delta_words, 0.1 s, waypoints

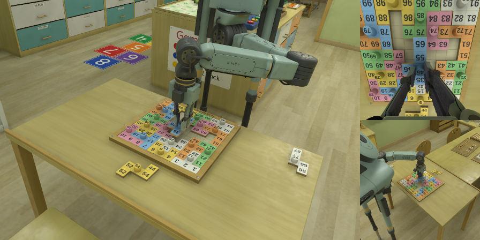R 46 539 781, 0 100 1, 85 0 -52, 19. Base. Camera 603, 4 56 83, 100 -8 0

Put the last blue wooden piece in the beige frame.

R right 1 up 1 ccw 1 close 8 B500500500
